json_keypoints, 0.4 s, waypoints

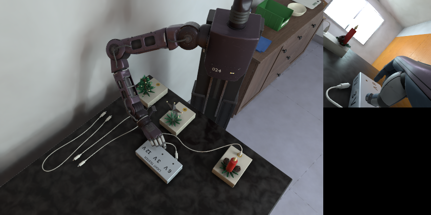R 385 -186 1078, 32 47 -82, 52 64 57, 16, tips 13 19 104, 13 59 105, 6 37 62, -8 34 55, -18 33 50. Base. Camera 856 -52 2071, -55 -16 -82, -28 96 0
{"arm": {"points": [347.2, -242.7, 1176.6, 376.1, -197.5, 1067.7, 394.8, -174.6, 1088.2], "thumb": [12.5, 19.4, 104.4], "index": [13.0, 58.8, 105.4], "middle": [5.7, 37.0, 61.8], "ring": [-8.2, 34.2, 55.0], "little": [-17.8, 33.1, 49.5]}, "base": [0.0, 0.0, 0.000]}

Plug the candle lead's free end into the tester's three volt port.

{"arm": {"points": [328.8, -221.4, 1171.6, 377.0, -189.5, 1065.0, 382.8, -158.8, 1082.8], "thumb": [12.7, 18.6, 104.5], "index": [12.9, 58.6, 105.4], "middle": [5.7, 37.0, 61.4], "ring": [-8.3, 34.3, 54.6], "little": [-17.5, 33.2, 49.6]}, "base": [0.1, 0.1, 0.000]}
